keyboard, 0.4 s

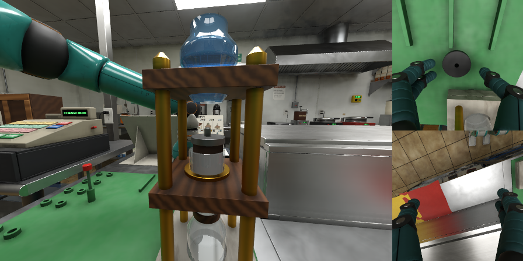R 402 -82 26, 0 100 0, -92 0 40, 126, tips 0 -75 146, 12 74 147, -12 74 147. L -23 220 366, 0 100 0, 99 0 -12, 74, tips 0 46 145, 12 -45 147, -12 -44 147. Base. Head 24 7. Camera 278, 0 13 99, 100 0 0

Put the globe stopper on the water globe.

L> f5
